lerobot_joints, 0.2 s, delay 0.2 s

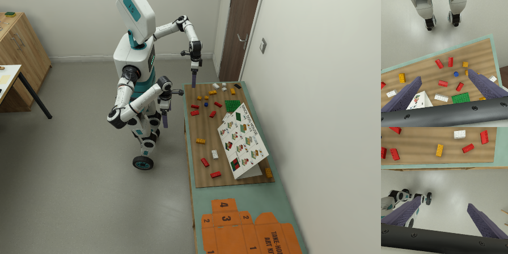R joints 67 89 -38 122 -74 115 -143, 303 -403 332, 0 0 -100, 0 -100 0, 128. L joints 114 5 -97 79 -65 90 -107, 440 -33 326, 0 0 -100, 0 100 0, 128. Torso joints 388. Base. Camera 479 -1263 1336, -3 62 -78, 100 8 3
{"right_j1.pos": 67.2, "right_j2.pos": 88.5, "right_j3.pos": -37.8, "right_j4.pos": 122.2, "right_j5.pos": -73.9, "right_j6.pos": 114.7, "right_j7.pos": -143.0, "right_grip.pos": 100, "left_j1.pos": 114.2, "left_j2.pos": 4.8, "left_j3.pos": -97.2, "left_j4.pos": 79.4, "left_j5.pos": -65.3, "left_j6.pos": 89.9, "left_j7.pos": -107.1, "left_grip.pos": 100, "t1.pos": 388.4, "forward.pos": 0.0, "left.pos": 0.0, "turn_left.pos": 0.0}

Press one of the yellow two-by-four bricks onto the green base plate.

{"right_j1.pos": 67.1, "right_j2.pos": 88.7, "right_j3.pos": -37.8, "right_j4.pos": 122.3, "right_j5.pos": -73.8, "right_j6.pos": 114.7, "right_j7.pos": -143.1, "right_grip.pos": 100, "left_j1.pos": 114.3, "left_j2.pos": 4.9, "left_j3.pos": -97.2, "left_j4.pos": 79.5, "left_j5.pos": -65.4, "left_j6.pos": 89.8, "left_j7.pos": -107.0, "left_grip.pos": 100, "t1.pos": 388.4, "forward.pos": 32.9, "left.pos": -4.2, "turn_left.pos": -13.3}
